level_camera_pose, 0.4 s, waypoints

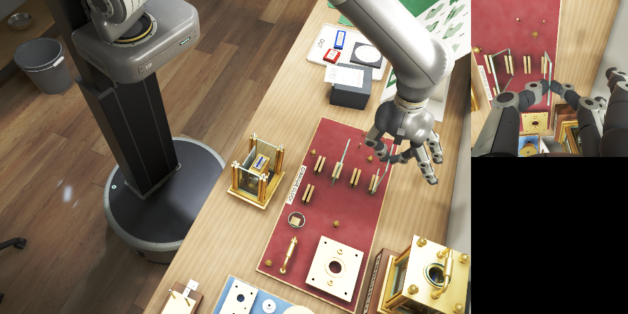R 361 727 491, 11 99 -5, 90 -12 -41, 0, tips 0 -12 175, 30 101 173, 0 8 177, -30 99 176. Base. Camera 885, -1 83 56, 100 1 0
R590682373511599495590488459000t500500500i500500500m500500500r500500500 B500500500

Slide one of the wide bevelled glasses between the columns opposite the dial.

R587672372511599496590488458000t500516492i500494503m500473486r500509494
